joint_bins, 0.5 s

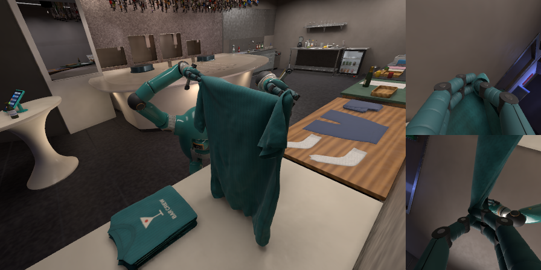R joints 160 54 -48 110 66 -95 -47, 402 16 616, 91 40 -9, -40 81 -43, 0, tips 0 -4 146, 12 4 148, -12 2 146. L joints 136 71 -52 80 -132 63 -19, 703 269 615, 100 0 1, -1 -87 50, 0, tips 0 8 146, 12 -3 147, -12 -5 147. Torso joints 361. Base. Camera 1207 41 788, -88 -4 -48, -1 100 -6

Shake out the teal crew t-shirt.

130 120 130 106 73 125 80 0 128 128 128 128 128 128 128 128 128 144 96 129 78 103 89 125 0 128 128 128 128 128 128 128 128 128 129 128 128 128
